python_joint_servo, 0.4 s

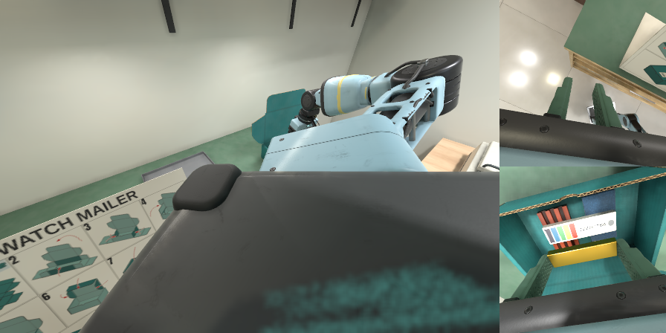R joints 80 131 -94 92 107 -54 -1, 69 -772 995, 16 -15 -98, 68 74 -1, 90. L joints 114 65 -92 130 80 -74 -135, 433 243 1080, 39 -16 -91, -38 -93 0, 30. Torso joints 485. Base. Head -73 41. Camera 79 -80 1416, 22 -72 -66, -96 -29 0
right.servo_j([1.391, 2.295, -1.640, 1.598, 1.872, -0.949, -0.026])
right.gripper.move(0.090)
left.servo_j([1.997, 1.134, -1.606, 2.270, 1.392, -1.300, -2.359])
left.gripper.move(0.030)
torso.move(0.485)
base.move(0.000, 0.000, 0.000)
head.move(-1.273, 0.721)

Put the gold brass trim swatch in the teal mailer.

right.servo_j([1.435, 2.227, -1.790, 1.570, 1.843, -0.824, -0.017])
right.gripper.move(0.079)
